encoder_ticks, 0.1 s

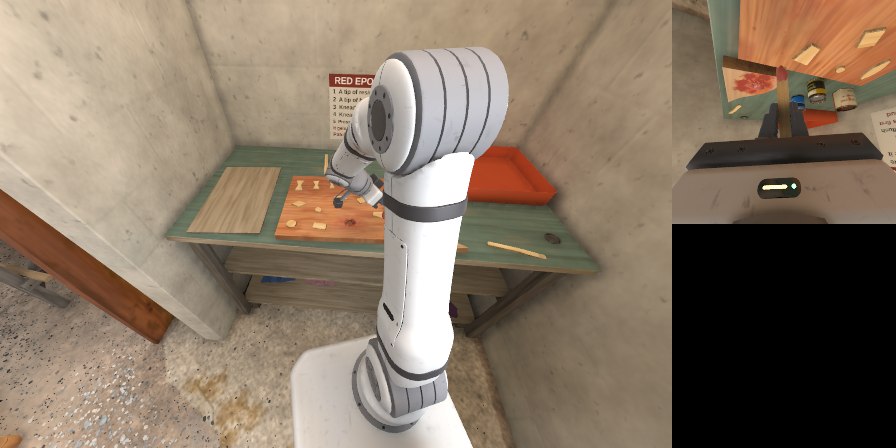R joints -3 14 121 -59 54 121, 512 -134 144, 14 -68 -72, 98 20 0, 16. Torso joints 415. Base. Camera 2 134 627, 67 -14 -73, -21 -98 0
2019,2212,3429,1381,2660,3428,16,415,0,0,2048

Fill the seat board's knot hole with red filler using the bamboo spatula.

1960,2177,3476,1319,2572,3384,8,415,0,0,2048
